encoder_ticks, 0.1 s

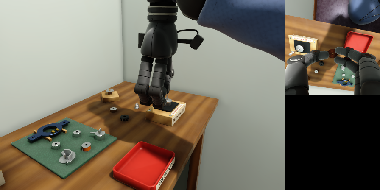R joints 12 -4 -22 101 0 -112 -115, 679 11 105, 2 0 -100, -74 67 -2, 15, tips 0 -21 159, 15 17 161, -15 16 161. Torso joints 931. Base. Camera 287 188 289, 88 -31 -37, -33 -94 1
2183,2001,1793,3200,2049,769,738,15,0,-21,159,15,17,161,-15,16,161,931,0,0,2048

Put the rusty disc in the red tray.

2152,2006,1746,3221,2060,771,803,0,0,-18,158,15,13,159,-15,13,159,931,0,0,2048
